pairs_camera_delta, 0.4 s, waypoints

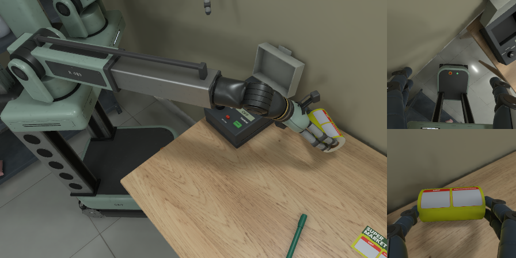R 339 -5 851, 78 27 56, 21 74 -64, 102, tips 0 -60 147, 12 59 147, -12 60 147. L 50 -418 991, 17 62 76, -9 78 -62, 126, tips 0 75 145, 12 -74 147, -12 -74 147. Camera 801, -16 -62 -76

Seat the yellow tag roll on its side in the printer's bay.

R: position x=-86 y=-50 z=-33 rotation rx=-2.5 ry=-7.6 rz=-3.3 grip=-15 thumb thumb_x=+0 thumb_y=+21 thumb_z=+1 index index_x=+0 index_y=-16 index_z=+1 middle middle_x=+0 middle_y=-17 middle_z=+1 | L: position x=+0 y=+0 z=+0 index index_x=+0 index_y=+0 index_z=+0
